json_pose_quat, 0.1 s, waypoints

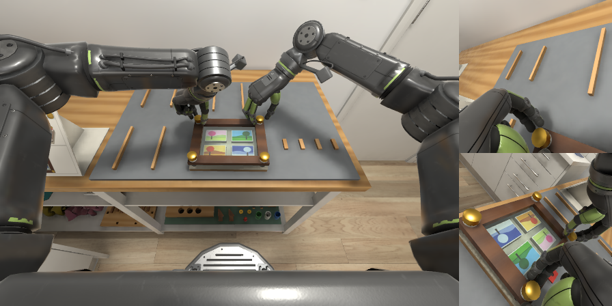R 504 -98 74, -1 -1 -100, -30 95 0, 30, tips 15 24 124, 24 69 126, 6 70 125, -10 40 66, -22 40 59. L 504 96 74, -1 0 -100, -69 -73 0, 29, tips 15 -25 124, 24 -69 125, 7 -70 125, -10 -40 66, -21 -39 60. Base. Head 0 54. Camera 97 -1 450, 59 0 -81, 0 -100 0
{"right": {"position": [0.504, -0.098, 0.074], "rotation": [0.006, 0.154, -0.988, 0.003], "gripper": 0.030, "thumb": [0.015, 0.024, 0.124], "index": [0.024, 0.069, 0.126], "middle": [0.006, 0.070, 0.125], "ring": [-0.010, 0.040, 0.066], "little": [-0.022, 0.040, 0.059]}, "left": {"position": [0.504, 0.096, 0.074], "rotation": [0.000, -0.930, 0.369, 0.004], "gripper": 0.029, "thumb": [0.015, -0.025, 0.124], "index": [0.024, -0.069, 0.125], "middle": [0.007, -0.070, 0.125], "ring": [-0.010, -0.040, 0.066], "little": [-0.021, -0.039, 0.060]}, "base": [0.000, 0.000, 0.000], "head": [-0.003, 0.942]}

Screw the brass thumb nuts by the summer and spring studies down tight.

{"right": {"rotation": [0.006, 0.368, -0.930, 0.004], "gripper": 0.029, "thumb": [0.015, 0.026, 0.124], "index": [0.024, 0.067, 0.126], "middle": [0.006, 0.069, 0.125], "little": [-0.021, 0.039, 0.059]}, "left": {"position": [0.504, 0.096, 0.076], "rotation": [0.004, -0.988, 0.154, 0.006], "thumb": [0.016, -0.025, 0.124], "index": [0.023, -0.069, 0.125], "middle": [0.007, -0.069, 0.125], "ring": [-0.010, -0.040, 0.065], "little": [-0.021, -0.039, 0.059]}, "head": [0.000, 0.941]}
